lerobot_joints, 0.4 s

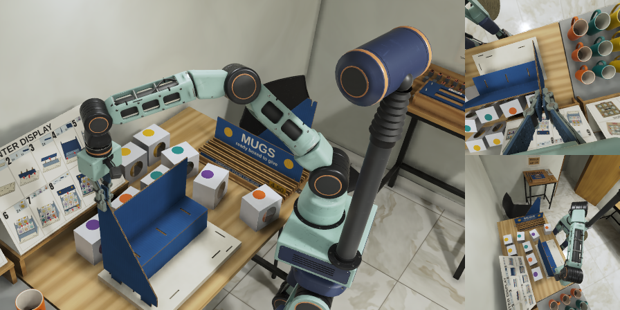R joints -12 44 35 66 -24 78 58, 543 311 305, -1 0 -100, 23 97 0, 3. Torso joints 444. Base. Camera -108 1189 1388, 26 -72 -64, -91 -40 9
{"j1.pos": -12.1, "j2.pos": 43.9, "j3.pos": 35.4, "j4.pos": 65.6, "j5.pos": -24.0, "j6.pos": 77.9, "j7.pos": 58.1, "grip.pos": 2, "t1.pos": 443.5, "forward.pos": 0.0, "left.pos": 0.0, "turn_left.pos": 0.0}

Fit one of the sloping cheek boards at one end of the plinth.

{"j1.pos": -12.1, "j2.pos": 44.2, "j3.pos": 35.2, "j4.pos": 66.5, "j5.pos": -24.1, "j6.pos": 76.8, "j7.pos": 58.3, "grip.pos": 0, "t1.pos": 443.5, "forward.pos": 0.0, "left.pos": 0.0, "turn_left.pos": 0.0}
